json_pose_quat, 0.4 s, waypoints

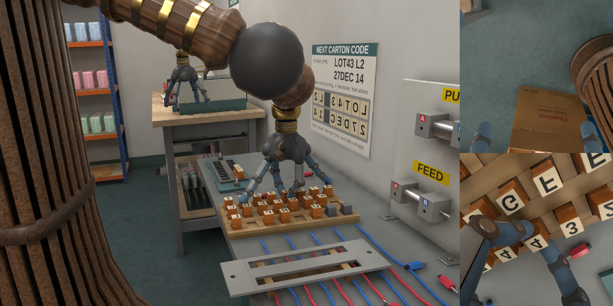R 561 47 865, 0 0 -100, -44 90 0, 16, tips 0 -18 179, 140 0 163, 1 18 178, -140 0 163. L 211 744 1022, 0 0 -100, 93 -38 0, 195, tips 0 110 179, 110 0 179, 0 -110 179, -110 0 179. Base. Camera 413 -862 1271, -1 96 -30, 100 -1 -5
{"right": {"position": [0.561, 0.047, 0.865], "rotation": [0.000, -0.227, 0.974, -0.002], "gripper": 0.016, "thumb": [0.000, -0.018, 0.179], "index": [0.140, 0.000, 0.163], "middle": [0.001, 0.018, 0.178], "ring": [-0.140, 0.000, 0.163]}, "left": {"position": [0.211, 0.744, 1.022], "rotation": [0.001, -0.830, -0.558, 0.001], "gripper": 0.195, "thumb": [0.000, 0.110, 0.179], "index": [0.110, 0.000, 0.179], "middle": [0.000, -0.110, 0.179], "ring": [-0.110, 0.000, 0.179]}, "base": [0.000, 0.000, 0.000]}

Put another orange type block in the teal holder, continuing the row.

{"right": {"position": [0.561, 0.048, 0.882], "gripper": 0.000, "thumb": [0.000, -0.007, 0.172], "index": [0.130, 0.000, 0.170], "middle": [0.000, 0.001, 0.169], "ring": [-0.131, 0.000, 0.170]}, "left": {"position": [0.211, 0.743, 1.023]}}
